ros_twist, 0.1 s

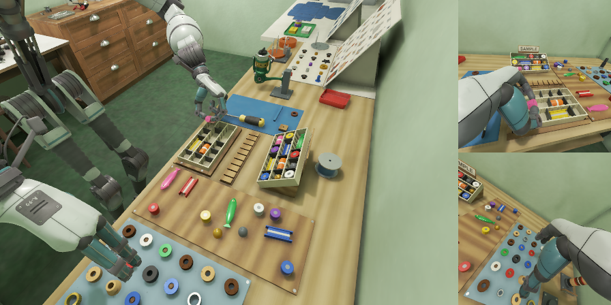R 583 -332 171, 0 0 -100, 100 0 0, 119, tips 21 -14 152, 30 130 154, 6 130 155. L 502 176 61, 10 -61 -79, -99 -9 -6, 8, tips 25 -37 133, 27 -75 135, 9 -55 79. Base. Camera 876 -366 582, -33 60 -73, 89 45 -3

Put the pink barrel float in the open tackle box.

right_twist: {linear: {x: 0.000, y: 0.000, z: 0.000}, angular: {x: 0.00, y: 0.00, z: 0.00}}
right_gripper: {position: 0.119}
right_thumb: {thumb_x: 0.000, thumb_y: 0.000, thumb_z: 0.000}
right_index: {index_x: 0.000, index_y: 0.000, index_z: 0.000}
right_middle: {middle_x: 0.000, middle_y: 0.000, middle_z: 0.000}
left_twist: {linear: {x: -0.022, y: 0.017, z: -0.007}, angular: {x: -0.06, y: 0.02, z: 0.07}}
left_gripper: {position: 0.000}
left_thumb: {thumb_x: 0.000, thumb_y: 0.000, thumb_z: 0.000}
left_index: {index_x: 0.000, index_y: 0.000, index_z: 0.000}
left_middle: {middle_x: 0.000, middle_y: 0.000, middle_z: 0.000}
cmd_vel: {linear: {x: 0.000, y: 0.000}, angular: {z: 0.00}}
